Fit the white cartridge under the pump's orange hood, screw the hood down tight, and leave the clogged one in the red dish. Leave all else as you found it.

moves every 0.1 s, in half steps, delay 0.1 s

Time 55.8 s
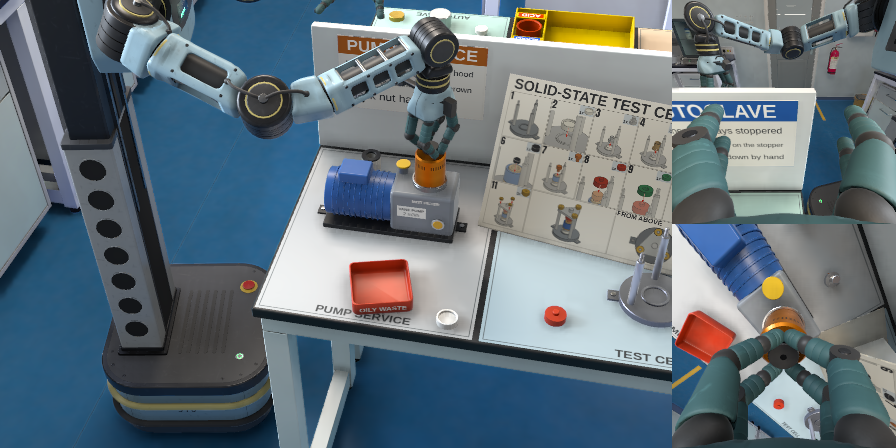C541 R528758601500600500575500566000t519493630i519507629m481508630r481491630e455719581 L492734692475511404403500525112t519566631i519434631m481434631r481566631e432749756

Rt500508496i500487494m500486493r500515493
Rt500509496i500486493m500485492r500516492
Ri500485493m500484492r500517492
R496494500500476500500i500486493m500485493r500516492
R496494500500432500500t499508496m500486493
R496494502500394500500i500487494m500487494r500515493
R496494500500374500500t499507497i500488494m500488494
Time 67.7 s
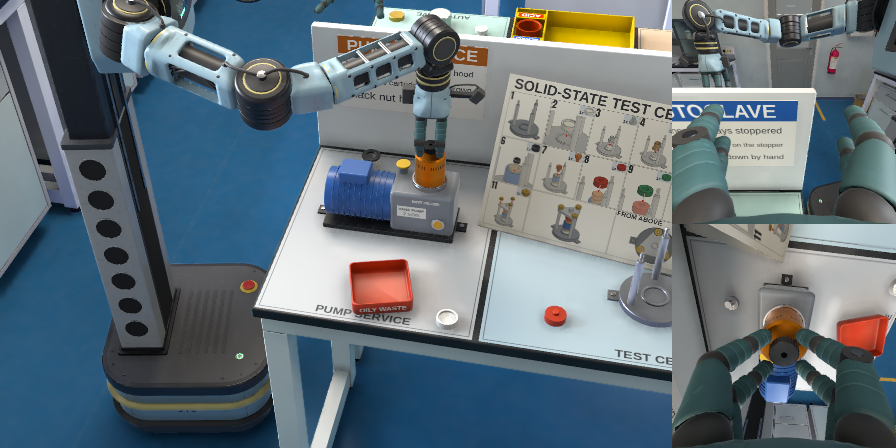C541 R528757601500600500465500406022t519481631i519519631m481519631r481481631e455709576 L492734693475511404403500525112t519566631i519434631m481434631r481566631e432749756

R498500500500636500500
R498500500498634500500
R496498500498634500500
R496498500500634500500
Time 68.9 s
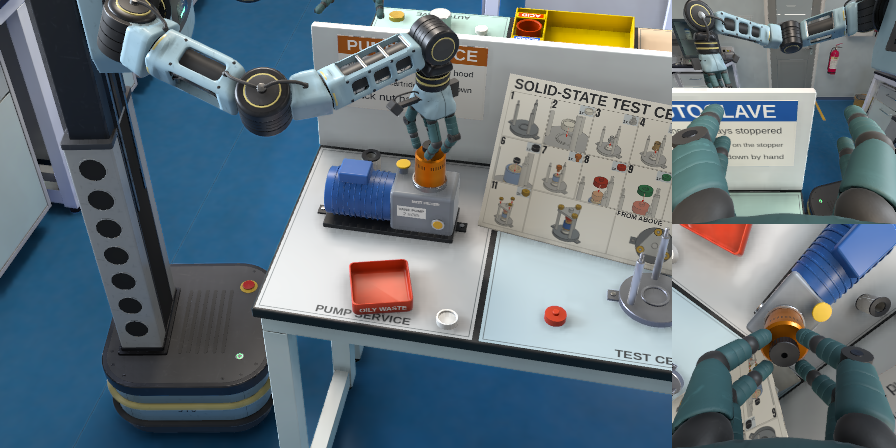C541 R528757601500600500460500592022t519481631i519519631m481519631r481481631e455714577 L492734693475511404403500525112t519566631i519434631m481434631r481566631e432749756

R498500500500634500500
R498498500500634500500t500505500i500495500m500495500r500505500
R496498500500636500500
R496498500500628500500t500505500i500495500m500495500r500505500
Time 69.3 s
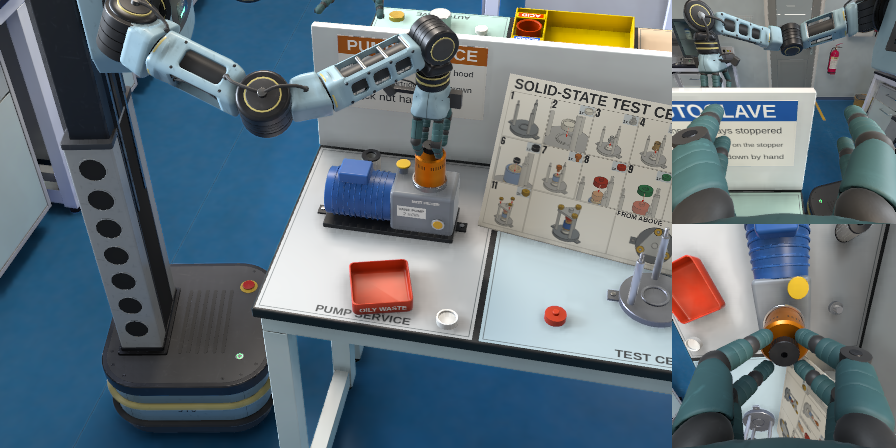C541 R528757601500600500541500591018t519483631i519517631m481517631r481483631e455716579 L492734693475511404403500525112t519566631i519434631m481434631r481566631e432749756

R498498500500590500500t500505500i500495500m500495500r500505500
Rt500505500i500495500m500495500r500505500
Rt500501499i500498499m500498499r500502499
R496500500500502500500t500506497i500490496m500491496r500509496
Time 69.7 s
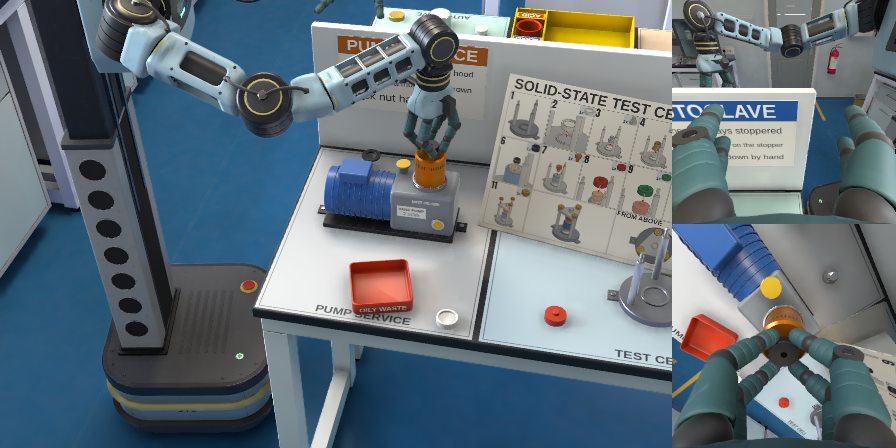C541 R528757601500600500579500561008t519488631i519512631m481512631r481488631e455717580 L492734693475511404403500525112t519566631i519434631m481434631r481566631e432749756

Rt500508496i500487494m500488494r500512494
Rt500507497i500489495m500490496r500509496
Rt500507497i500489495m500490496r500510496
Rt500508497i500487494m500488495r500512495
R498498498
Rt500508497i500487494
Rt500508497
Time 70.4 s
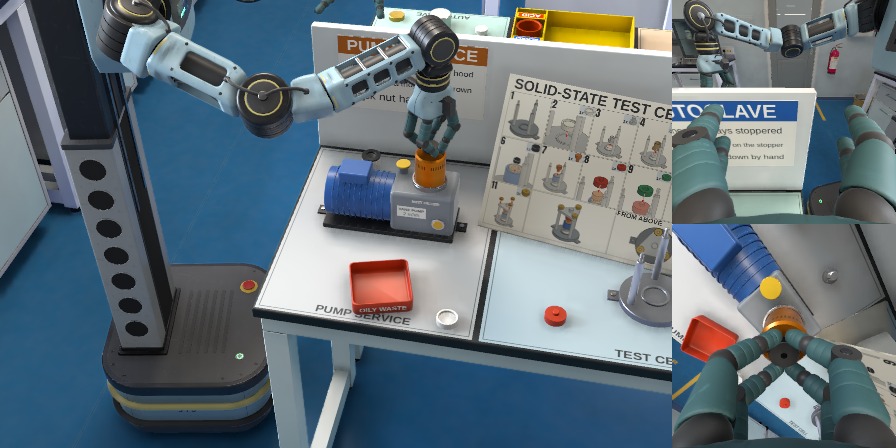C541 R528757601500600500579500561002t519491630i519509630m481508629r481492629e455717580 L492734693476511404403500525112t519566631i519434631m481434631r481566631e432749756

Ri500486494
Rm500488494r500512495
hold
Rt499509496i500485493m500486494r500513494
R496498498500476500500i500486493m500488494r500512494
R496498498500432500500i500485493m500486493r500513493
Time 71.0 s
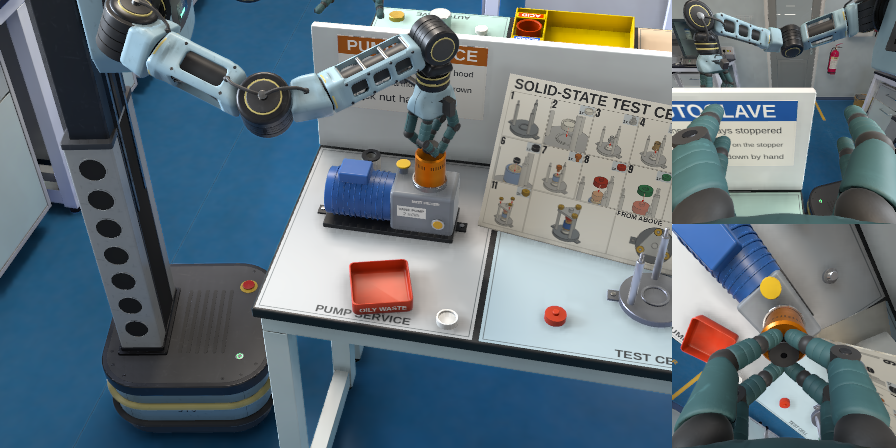C541 R528757601500600500577500564001t519491630i519509630m481507629r481493629e455717580 L492734693475511404403500525112t519566631i519434631m481434631r481566631e432749756

R496498498500392500500i500486494m500488494r500512494
R496498498500372500500t500509496i500485492m500486493r500513493
R496498498500366500500t500510495i500483491m500484492r500515492e504492500
R496498498500366500500t500512494i500480489m500482490r500518490
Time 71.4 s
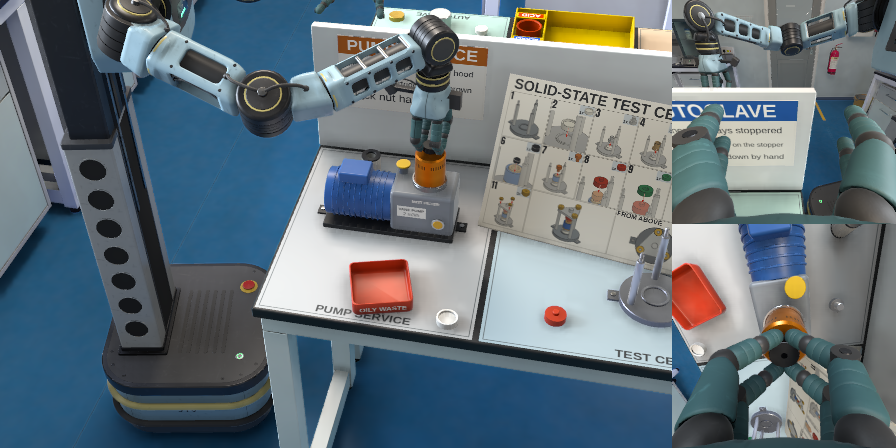C541 R528757601500600500517500599000t519492629i519509630m481507629r481493629e455715578 L492734693476511404403500525112t519566631i519434631m481434631r481566631e432749756

R496498498500366500500i500480489m500481490
R496498498500366500500r500519490
R496498498500364500500i500480489
R496498498500364500500
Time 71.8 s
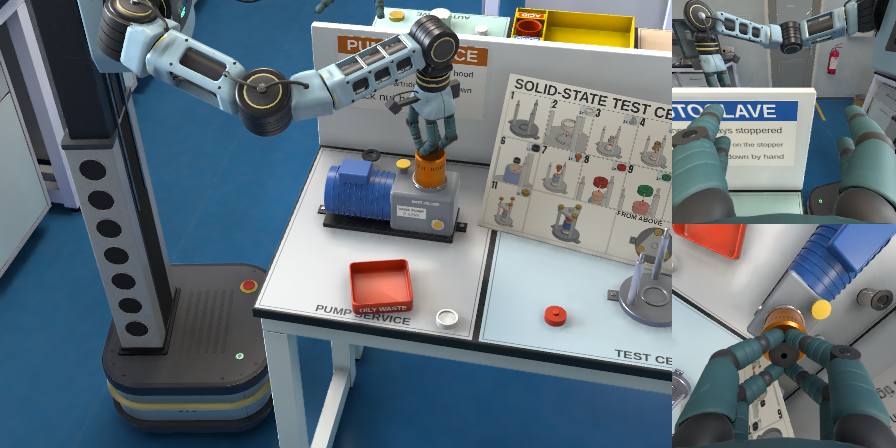C541 R528757601500600500439500580000t519493629i519508630m481507629r481493629e455714577 L492734693476510404403500525112t519566631i519434631m481434631r481566631e432749756

R496498498500364500500
R496498498500366500500
R498498498500366500500
R498498496500366500500
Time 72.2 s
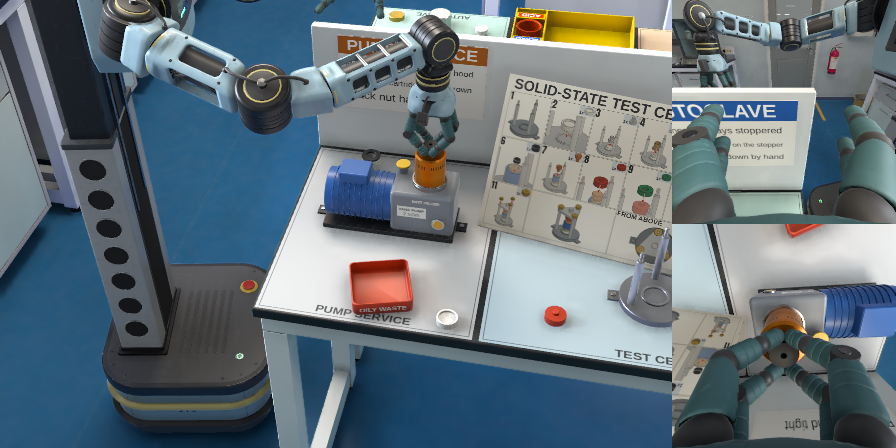C541 R528757601500600500402500519000t519493629i519508630m481507629r481493629e455712577 L492734693475511404403500525112t519566631i519434631m481434631r481566631e432749756

R498498496500364500500
R498498496500364500500
R498498498500364500500
R498498498502366500500
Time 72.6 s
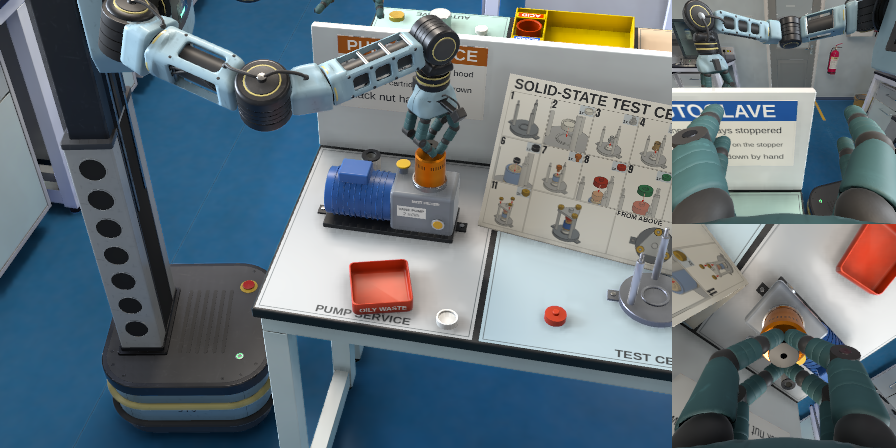C541 R528757601499600500420499441000t519493629i519508630m481507629r481493629e456710576 L492734693475510404403500525112t519566631i519434631m481434631r481566631e432749756

R498498498502366500500
R498498498502364500500
R498498498500364498500
R498498498500364498500
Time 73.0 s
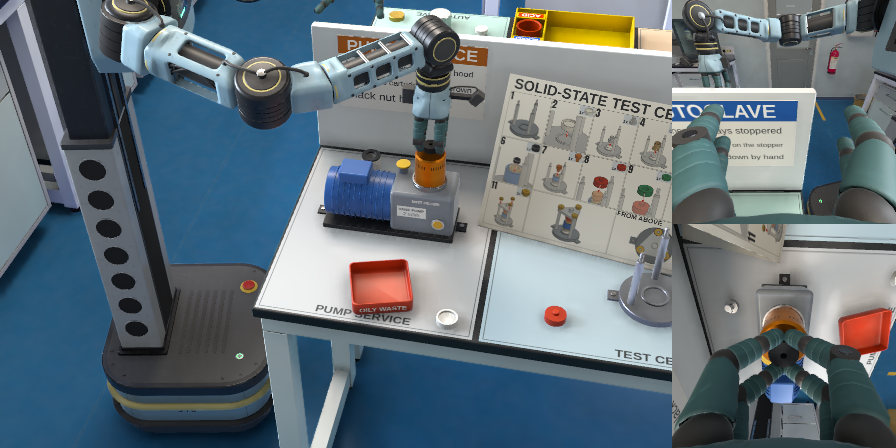C541 R528757601499600500500500400000t519493629i519508630m481506629r481493629e456708575 L492734693475511404403500525112t519566631i519434631m481434631r481566631e433749756

R498498498500366500500
R498498498500366500500
R498498500500366500500
R498498500502364500500
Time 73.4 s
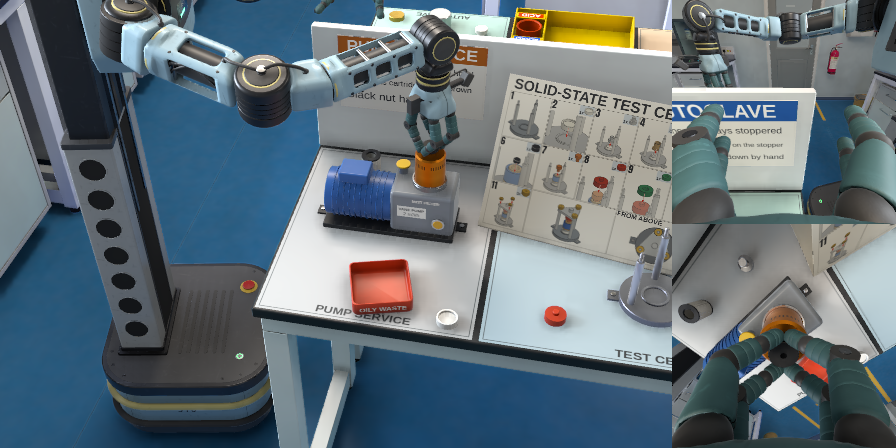C541 R528757601500600499566500425000t520493629i519508630m481506629r481493629e456707575 L492734693475511404403500525112t519566631i519434631m481434631r481566631e432749756

R498498500502364500500t499510496i500483491m500485492r500516491
R498498500500364500500t499502499i500493497m500495497r500505497
R496498500500390500500t499492501i500506500m500508501r500493501
R496498500500434500500t499489502i500511502m500512502r500489502
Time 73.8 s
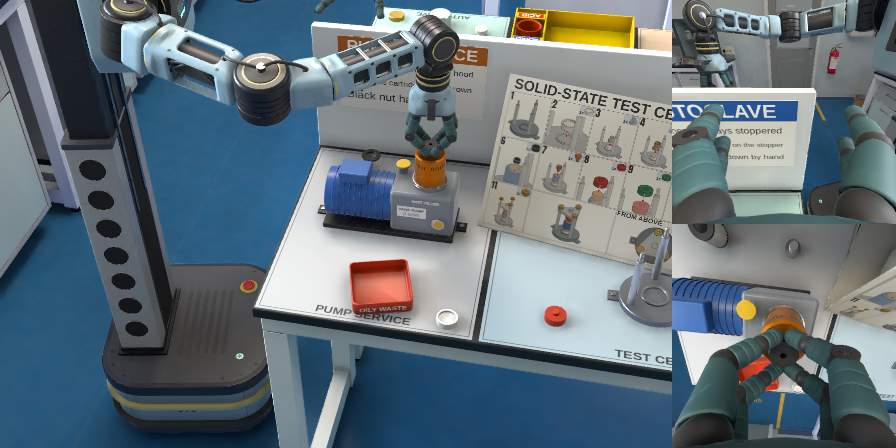C541 R528757601500600500600500504004t519490630i519510630m481508629r481491630e456705574 L492734693475511404403500525112t519566631i519434631m481434631r481566631e432749756

Rt499489502i500511501m500513502r500488502
R498500498500492500500t500494501i500510501m500511502
Ri500503500m500504500r500497500
Rt500501500
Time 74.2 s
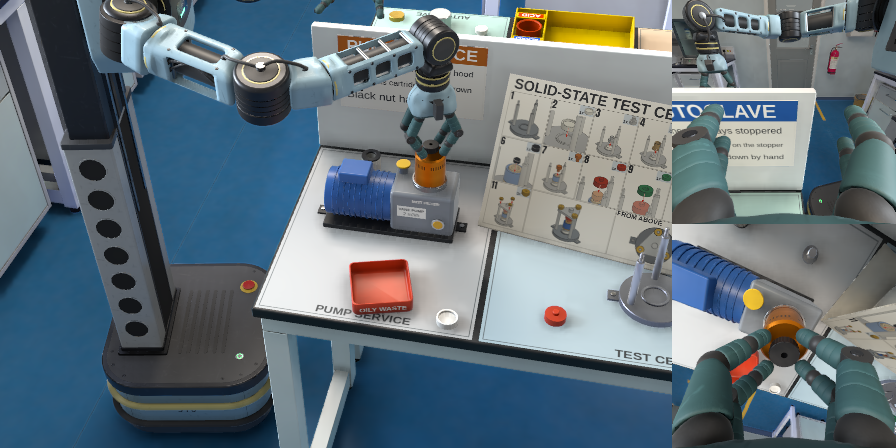C541 R528757601500600500599500517024t518480631i519520631m481520631r481480631e455705574 L492734693475511404403500525112t519566631i519434631m481434631r481566631e432749756

Rm500499500
Ri500499500m500499500
R496498500500508500500e505508508
R496498500500546500500
R496498502500590500500
R498498500500620500500
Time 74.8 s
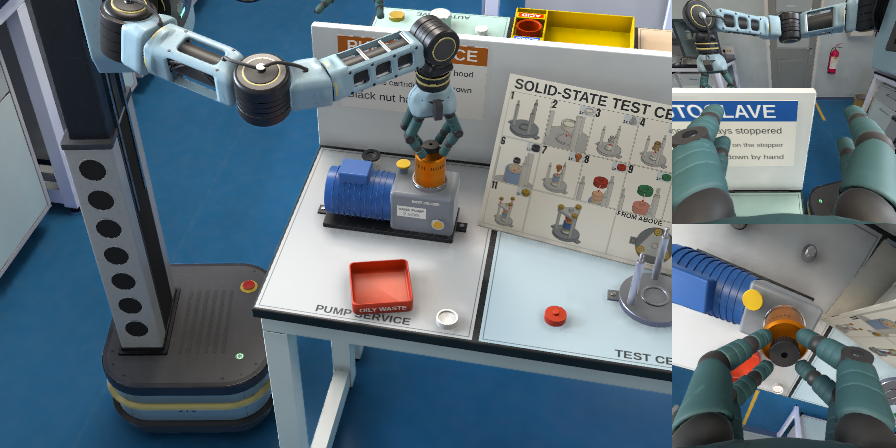C541 R528757601500600500600500508022t518481631i519520631m481520631r481481631e456706575 L492734693475511404403500525112t519566631i519434631m481434631r481566631e432749756

R498500500500632500500
R498498500500634500500
R496498500500636500500
R496498500498636500500
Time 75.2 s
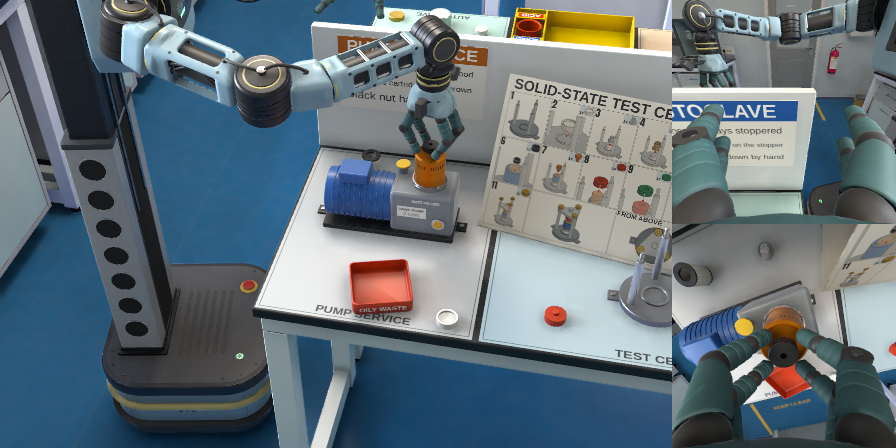C541 R528757601499600500571500429022t518481631i519519631m481519631r481481631e456707575 L492734693475511404403500525112t519566631i519434631m481434631r481566631e432749756

R496500500498636500500
R498500500500636500500
R498500500500636498500
R498498500500634498500
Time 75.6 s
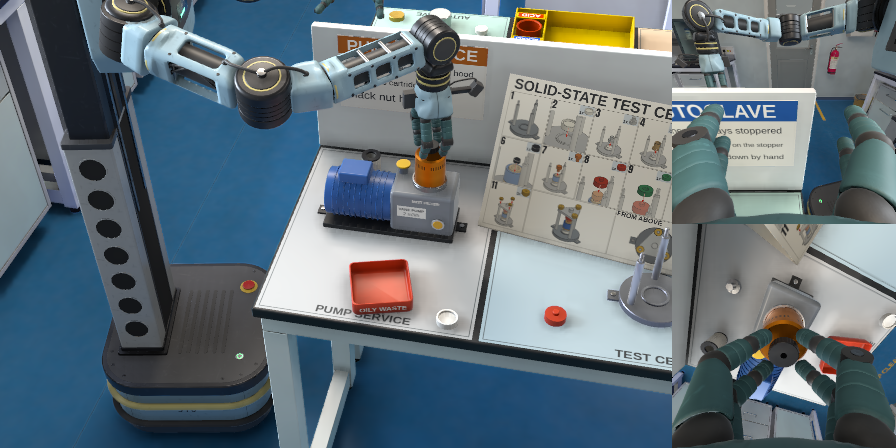C541 R528757601499600500495500400022t518481631i519519631m481519631r481481631e456709575 L492734693475511404403500525112t519566631i519434631m481434631r481566631e432749756

R496498500498634500500
R496498500500634500500
R496498500500636500500
R498498500500636500500e503514510
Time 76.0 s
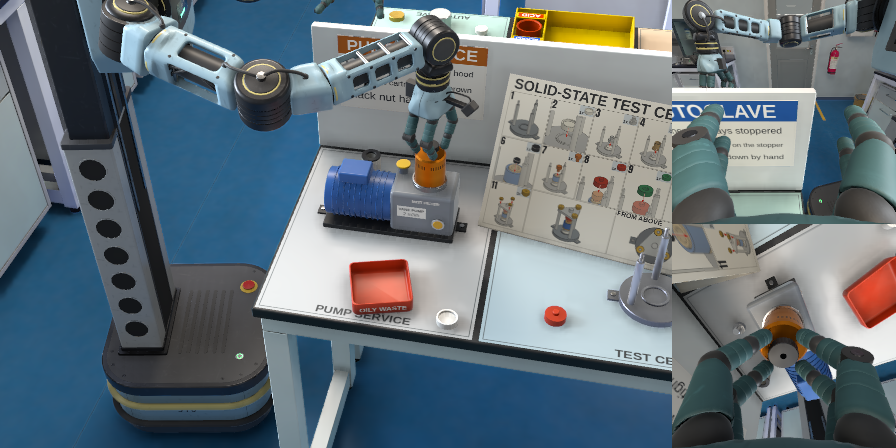C541 R528757601500600500430500428022t518481631i519519631m481519631r481481631e455709575 L492734693475511404403500525112t519566631i519434631m481434631r481566631e432749756

R498500500500636500500
R498500500500636500500
R496498500500634500500
R496498500500634500500
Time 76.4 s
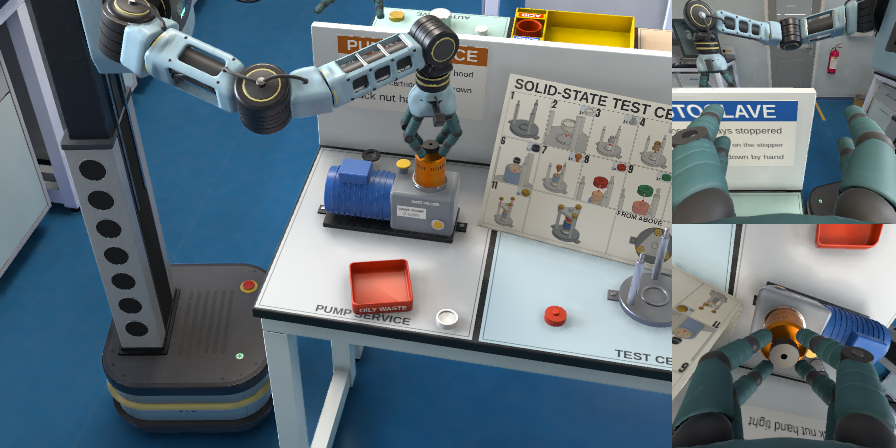C541 R528757601500600500400500503022t518481631i519519631m481519631r481481631e455712576 L492734693475511404403500525112t519566631i519434631m481434631r481566631e433749756

R496498500500634500500
R498500500500636502500
R498500500500636502500
R498498500500636500500
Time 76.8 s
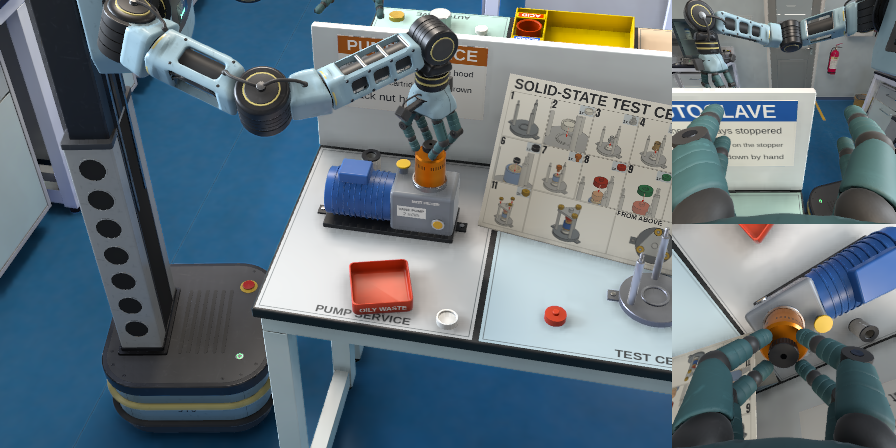C541 R528757601500600500435500576022t518481631i519519631m481519631r481481631e455713577 L492734693475511404403500525112t519566631i519434631m481434631r481566631e433749756

R498498500498634500500
R496498500500634500500e501516514
R496500500500636500500t500506500i500495500m500495500r500505500
R496498500500636500500
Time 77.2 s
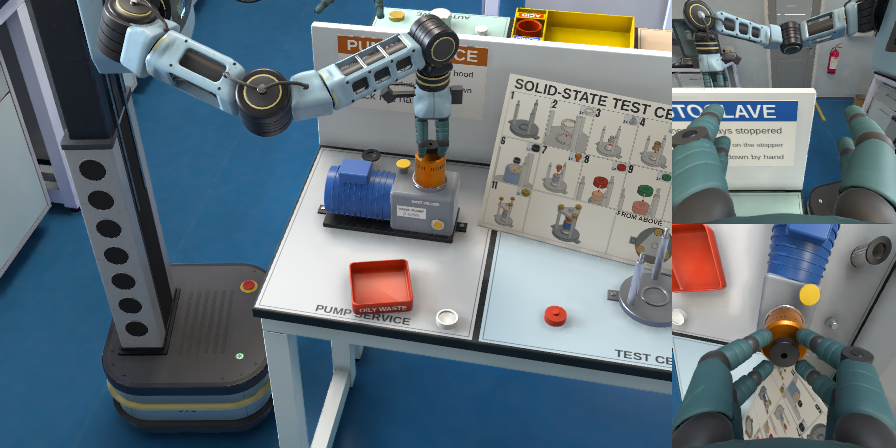C541 R528757601500600500522500598022t518481631i519519631m481519631r481481631e455716579 L492734693476511404403500525112t519566631i519434631m481434631r481566631e432749756

R498500500500628500500t500506500i500495500m500495500r500505500
R498498500500588500500t500505500i500495500m500495500r500505500
R498498500500546500500i500495500m500495500r500505500
Rt500503499i500498499m500498499r500502499
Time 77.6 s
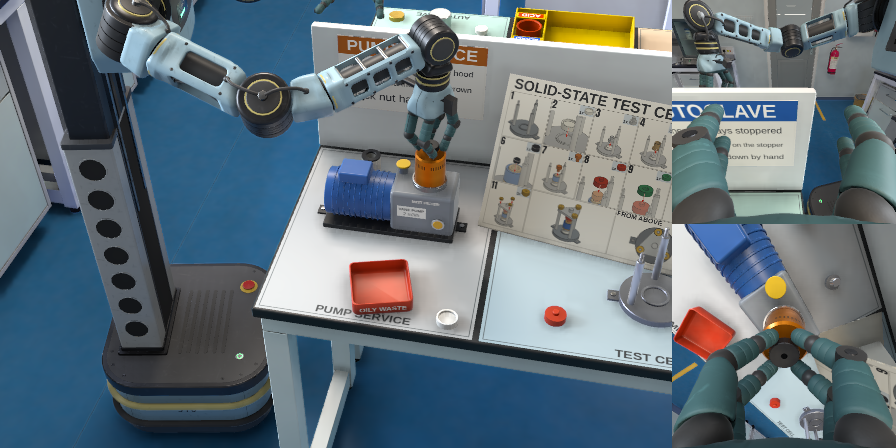C541 R528757601500600500578500562008t518488632i519513631m481513631r481487631e455718580 L492734693475511404403500525112t519566631i519434631m481434631r481566631e432749756

Rt500508496i500491496m500491496r500509496
Rt500512494i500485493m500485493r500515493
Ri500485493m500485493r500515493
Rt500510496r500513494
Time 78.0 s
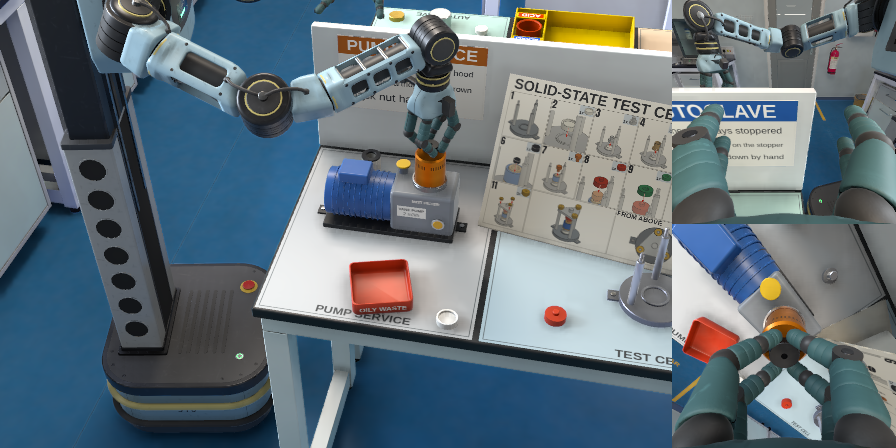C541 R528757601500600500580500560002t519491630i519509630m481510630r481491630e455718580 L492734693475511404403500525112t519566631i519434631m481434631r481566631e432749756

hold
hold
Rm500487494
Ri500487494
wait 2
R498496500500454500500
R498496500500408500500
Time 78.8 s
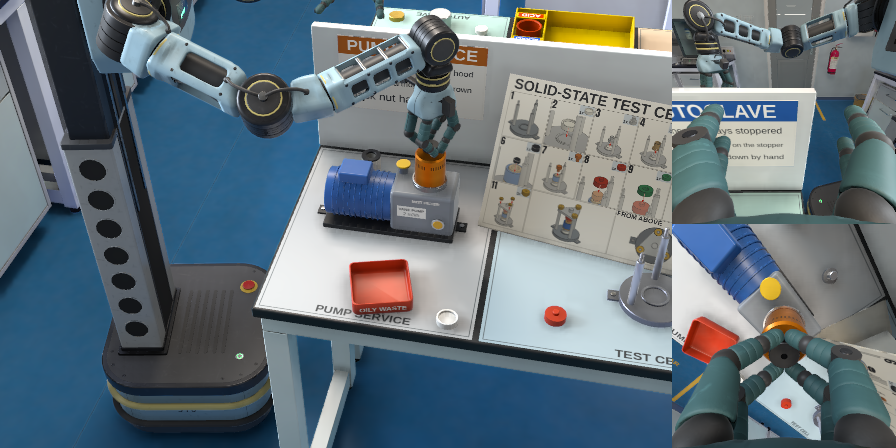C541 R528757601500600500579500561000t519493630i519509629m481508629r481492629e455718580 L492734693475511404403500525112t519566631i519434631m481434631r481566631e432749756

R498496500500376500500
R498496500500366498500t500510495i500486493m500486493r500514493
R498496500500364498500t500511495i500484492m500484492r500516492
R498496500500364500500t499512494i500482491m500483491r500517491
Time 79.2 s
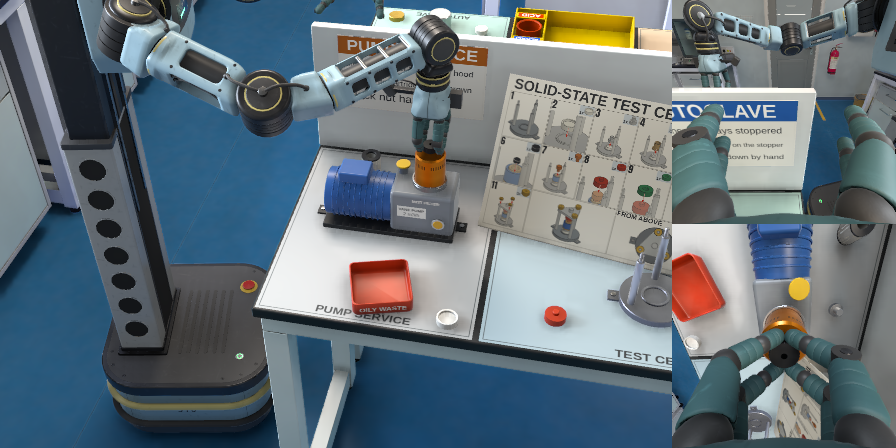C541 R528757601500600500518500598000t519493630i519509630m481508629r481492629e455716579 L492734693475511404403500525112t519566631i519434631m481434631r481566631e432749756

R498496500500366500500
R498496500500366500500m500484492
R496496500500364500500t499510495i500484492m500485492r500516492
R496496500500364500500
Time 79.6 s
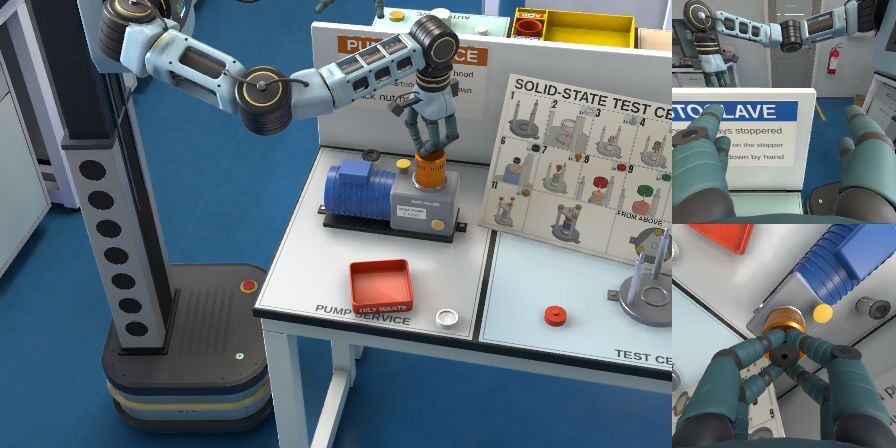C541 R528757601500600500440500580000t519494630i519508630m481508629r481492629e455713577 L492734693475511404403500525112t519566631i519434631m481434631r481566631e432749756

R496496500500364500500
R496496500500364500500m500486493r500515493
R496496500500364500500
R496496500500364500500
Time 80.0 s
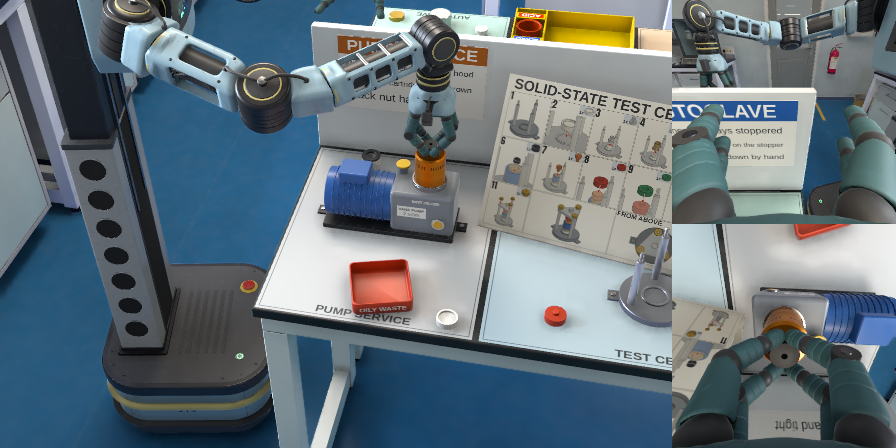C541 R528757601500600500400500509000t519494630i519508630m481508629r481492629e455711576 L492734693475511404403500525112t519566631i519434631m481434631r481566631e432749756

R498496500502366500500i500485493r500514493
R498496500502366500500e502496504
R496496500500366500500t500509496i500486493
R496496500500364500500m500487493
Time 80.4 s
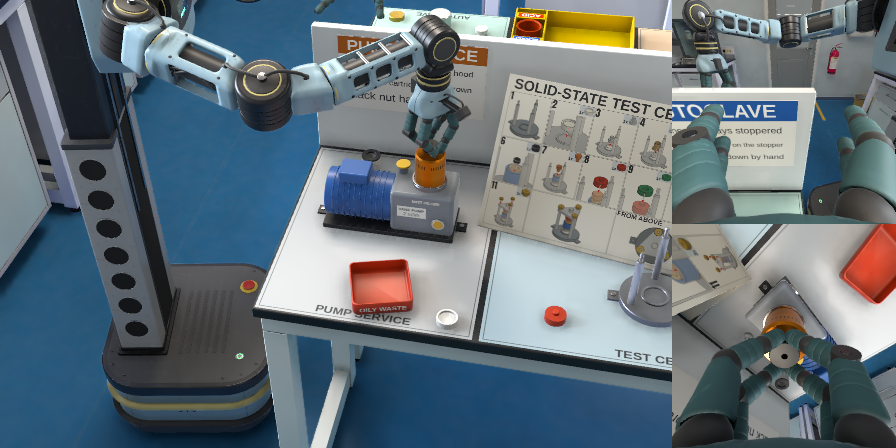C541 R528757601500600500433500426000t519494630i519509630m481508629r481492630e456710576 L492734693476511404403500525112t519566631i519434631m481434631r481566631e432749756

R498496500500364500500m500487494r500513493
R498496500502364500500
R498496500502364500500t499508496i500487494m500488494r500513494
R498496500502364500500
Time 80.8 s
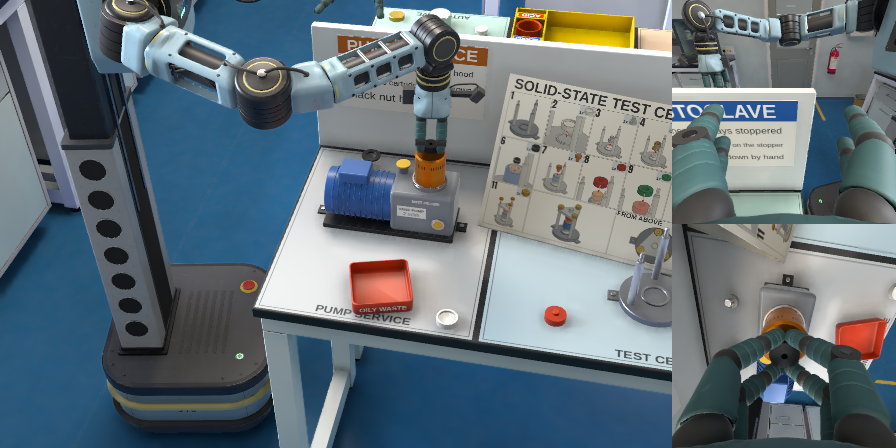C541 R528757601499600500510500400000t519494630i519509630m481508630r481492630e456708576 L492734693475511404403500525112t519566631i519434631m481434631r481566631e432749756

R498496500500364500500
R498496500500364498500r500512494
R498496500500366498500i500488494
R498496500502366500500t499507496m500489494
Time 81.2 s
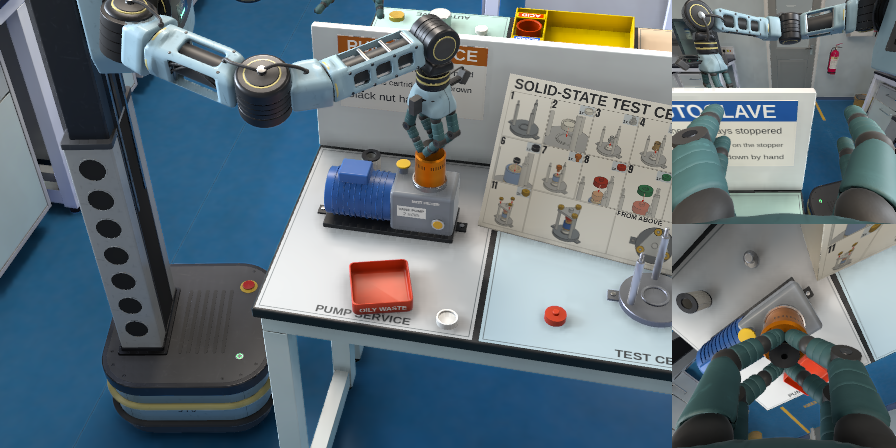C541 R528757601500600499580500440000t519493630i519509630m481508630r481492630e456707575 L492734692475511404403500525112t519566631i519434631m481434631r481566631e433749756

R498496500500364500500t499503498i500493497m500494497r500507497
R498496500500372500500t500495500i500503500m500504500r500497500
R498496500500410500500t500489501i500510501m500510501r500490501
Rt500489501i500510501m500511501r500490501
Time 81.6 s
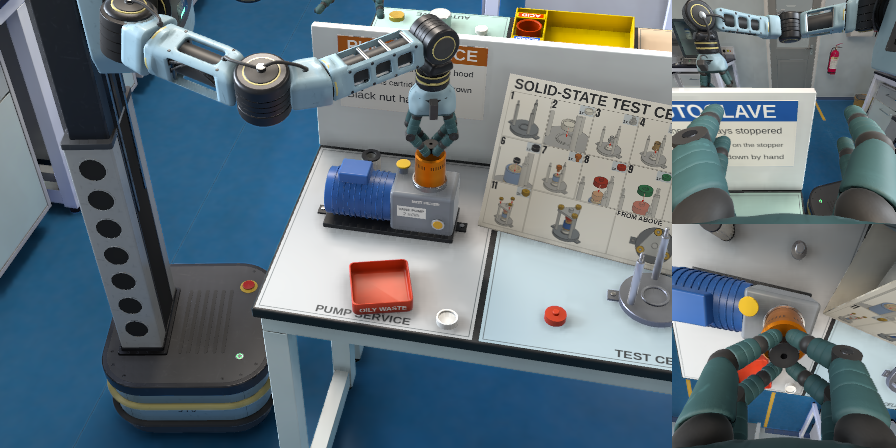C541 R528757601500600500600500505005t519490630i519510630m481510630r481489630e456706574 L492734693475511404403500525112t519566631i519434631m481434631r481566631e433749756

Rt500491501i500510501m500510501r500491501
R496500500500496500500t500497501i500504501m500504501r500496501
Rr500499500
R496500500500500500500t500501500i500499500
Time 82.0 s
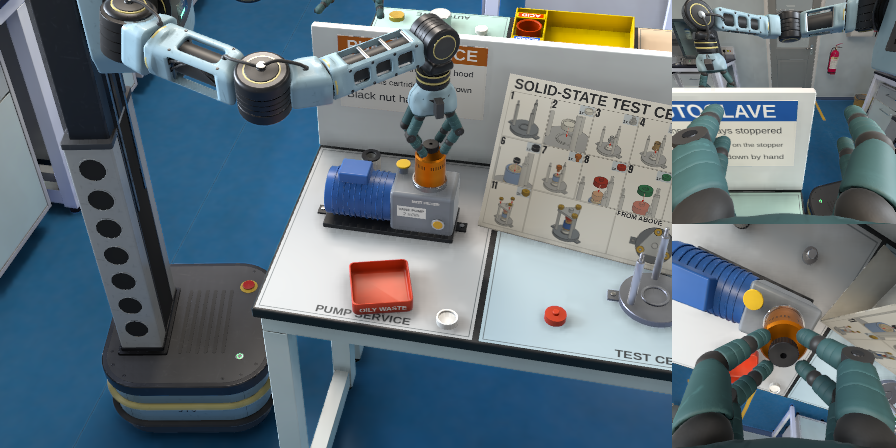C541 R528757601500600500599500517024t519480631i519520631m481520631r481480631e456705575 L492734693476511404403500525112t519566631i519434631m481434631r481566631e432749756

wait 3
R498500500
hold
hold
R496500500
hold
hold
R498498500500546500500
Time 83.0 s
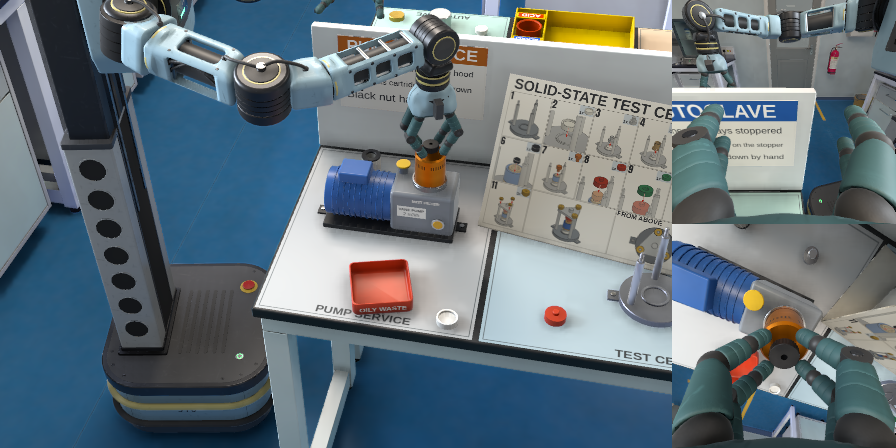C541 R528757601500600500599500517022t519481631i519519631m481520631r481481631e456706574 L492734693475511404403500525112t519566631i519434631m481434631r481566631e433749756

R498498500500592500500
R498498500500624500500
R496498498500632500500
R496498498500634500500
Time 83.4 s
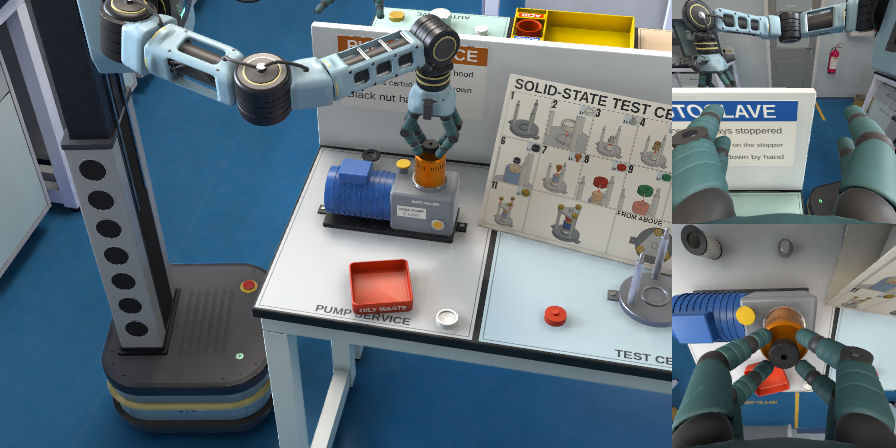C541 R528757601500600500593500464022t519481631i519519631m481520631r481481631e456706575 L492734693475511404403500525112t519566631i519434631m481434631r481566631e433749756

R496498498500636500500e501514506
R496500500498636500500
R498500500498636500500
R498498500498634500500
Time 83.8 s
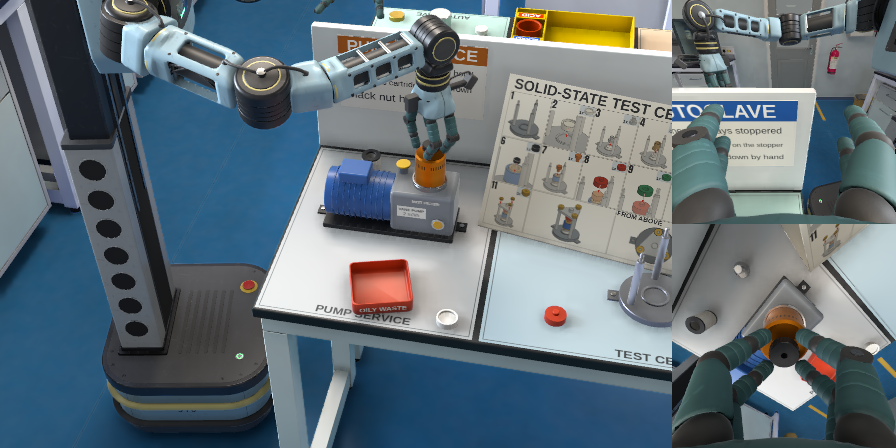C541 R528757601499600500536500407022t519481631i519519631m481520631r481481631e456708575 L492734693476511404403500525112t519566631i519434631m481434631r481566631e432749756

R498498500500634498500
R496498500500634498500
R496498500500636500500
R496500500500636500500
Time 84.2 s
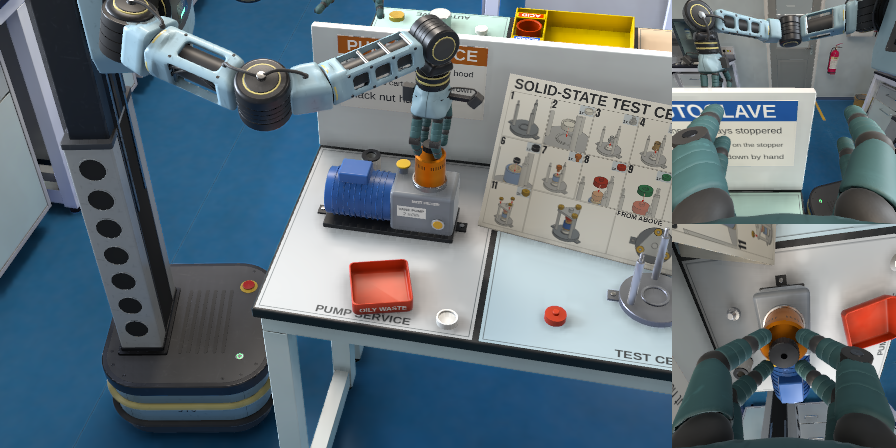C541 R528757601500600500456500410022t519481631i519519631m481520631r481481631e455709575 L492734693475511404403500525112t519566631i519434631m481434631r481566631e433749756

R498500500500636500500
R498500500498634500500
R498498500500634500500
R498498500500636500500
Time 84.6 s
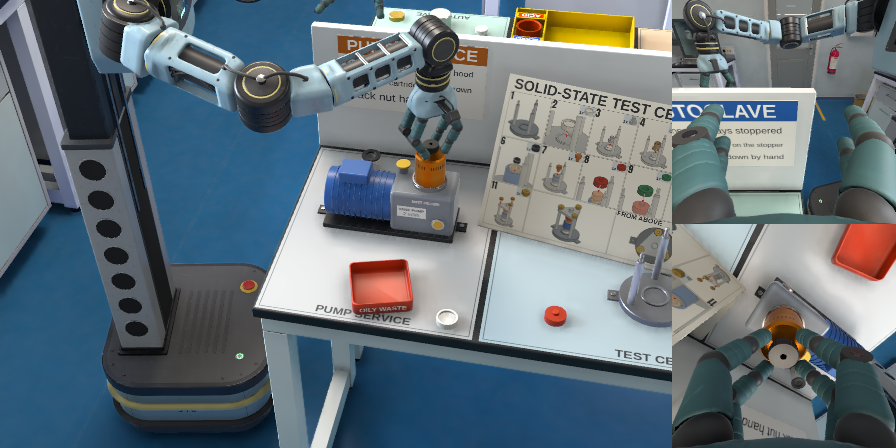C541 R528757601500600500402500482022t519481631i519519631m481520631r481481631e455711576 L492734693475511404403500525112t519566631i519434631m481434631r481566631e433749756

R496498500500636500500
R496498500500636500500e503514512
R496500500500634500500
R498500500500634500500
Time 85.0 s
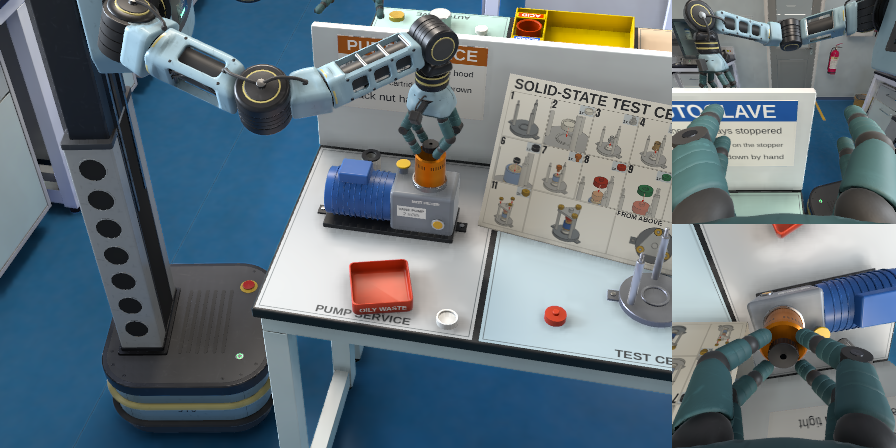C541 R528757601500600500414500552022t519481631i519519631m481520631r481481631e455712576 L492734693476511404403500525112t519566631i519434631m481434631r481566631e433749756

R498500500500634500500
R498498500500636500500
R496498500500636500500
R496498500500636500500
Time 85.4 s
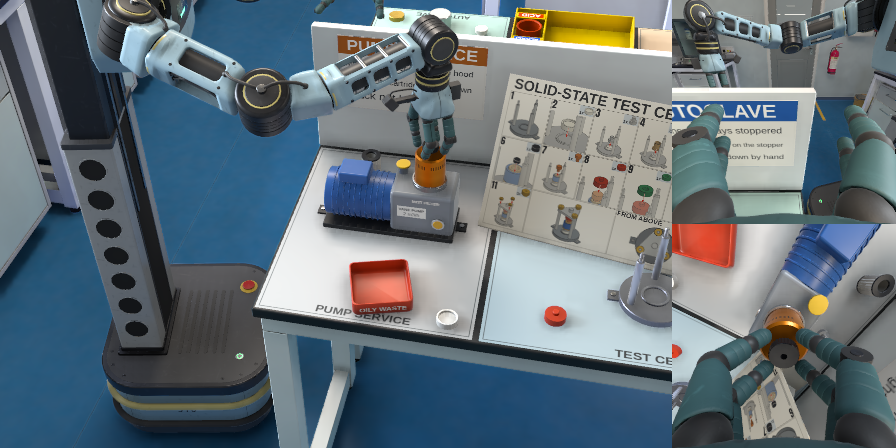C541 R528757601501600500490500600022t519481631i519519631m481520631r481481631e455715578 L492734693475511404403500525112t519566631i519434631m481434631r481566631e432749756

R498498498500634500500t500505500i500495500m500495500r500505500
R498498498500634500500
R498500500500628500500t500505500i500495500m500495500r500505500
R496500500500590500500t500505500i500495500m500495500r500505500
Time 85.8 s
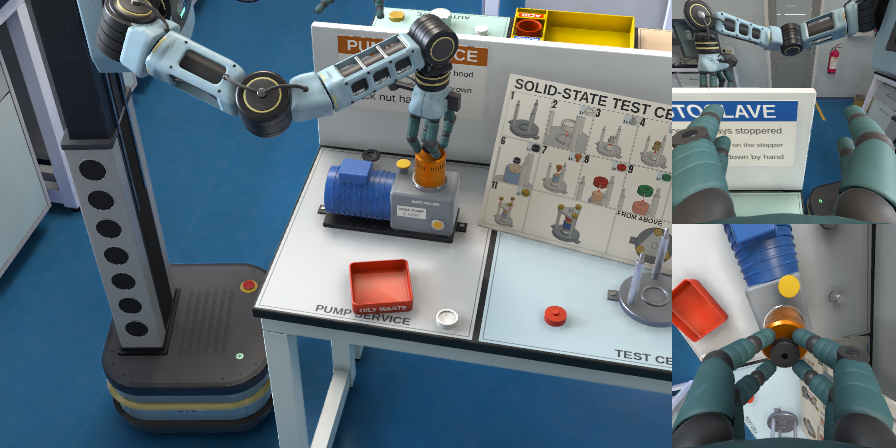C541 R528757601500600500558500581014t519485631i519515631m481516631r481485631e455716579 L492734693475511404403500525112t519566631i519434631m481434631r481566631e432749756

R496498500500546500500t500505500i500495500m500495500r500505500
Rt500503499i500496499m500496499r500504499
Rt500507497i500489495m500488495r500511495
Rt500510495i500483492m500482491r500516492
